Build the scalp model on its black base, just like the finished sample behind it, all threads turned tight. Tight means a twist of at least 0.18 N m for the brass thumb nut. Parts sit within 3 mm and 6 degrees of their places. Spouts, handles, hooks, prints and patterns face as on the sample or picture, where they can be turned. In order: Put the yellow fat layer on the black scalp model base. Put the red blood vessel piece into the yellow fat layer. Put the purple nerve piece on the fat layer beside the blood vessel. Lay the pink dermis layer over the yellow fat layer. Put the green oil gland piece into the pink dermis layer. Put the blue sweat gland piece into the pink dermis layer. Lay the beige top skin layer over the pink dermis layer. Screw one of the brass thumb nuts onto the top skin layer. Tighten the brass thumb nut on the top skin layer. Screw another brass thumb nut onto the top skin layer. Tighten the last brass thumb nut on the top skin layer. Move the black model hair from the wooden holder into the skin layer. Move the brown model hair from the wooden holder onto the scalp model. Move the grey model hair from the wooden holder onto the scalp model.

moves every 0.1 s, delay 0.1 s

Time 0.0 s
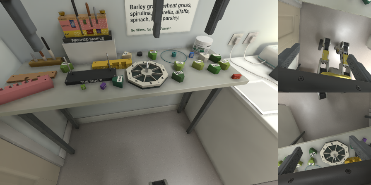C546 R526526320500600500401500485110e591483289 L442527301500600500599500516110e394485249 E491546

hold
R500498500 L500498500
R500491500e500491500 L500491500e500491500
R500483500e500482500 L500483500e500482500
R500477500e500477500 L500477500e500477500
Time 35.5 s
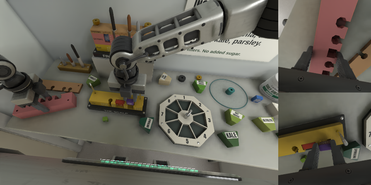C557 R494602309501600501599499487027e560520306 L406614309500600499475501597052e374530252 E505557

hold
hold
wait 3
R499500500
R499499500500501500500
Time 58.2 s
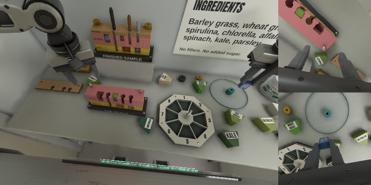C557 R595584316501600500595500469024e629520253 L453585319501600500409501458067e389519286 E505557

R440492498500497501500e483486534 L440511522500464501500
R439492498e479487537 L442520521500465500500
R439494498499498500500e474487540 L445531519500467500500
R440494498500497500500e469487540 L449539518500469501500
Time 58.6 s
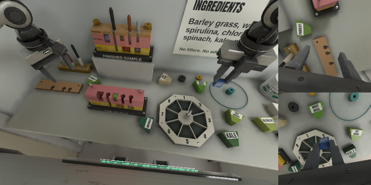C557 R569581315500600500596500472024e622515268 L427590328501600500445501417067e381523274 E505557

R439494498500497501500e466488538 L456545516500473501500
R439495498500498501500e460490538 L465544514500479500500
R440497498500498501500e455492536 L478535509501487500500
R440497499500498501500 L490523505501494501500
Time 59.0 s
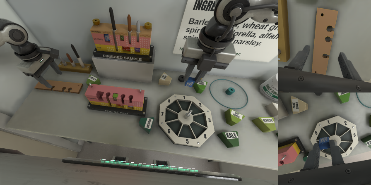C557 R542578314500600500597500476024e607509285 L407607335501600500482500402067e380527273 E505557

R440498498500498500500 L498512501
R440499498500497500500 L501506500500500500500
R439500498500497501500
R439500498500497501500
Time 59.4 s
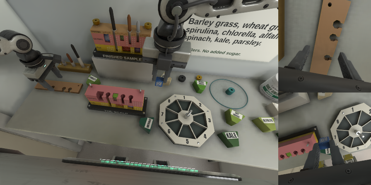C557 R516578313500600500598499479024e585507298 L405614336500600500488500401067e381529275 E505557

R440501498
R440502498501498500500
R440502498501497501500
R442504498
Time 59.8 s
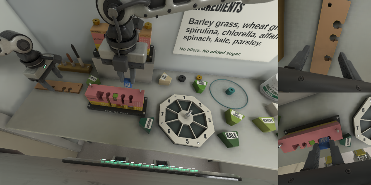C557 R490578312500600500598500483024e560509303 L405614336500600500488500401067e381529275 E505557

R451510499500498501500
R463514499
R478517500501499500500
R490516501501499500500
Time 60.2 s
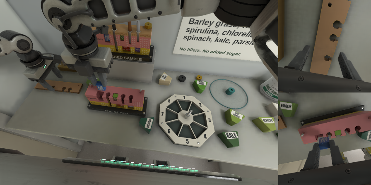C557 R469582311500600499599500486024e539514302 L405614336500600500488500401067e381529275 E505557

R497511501
R499506501
hold
hold
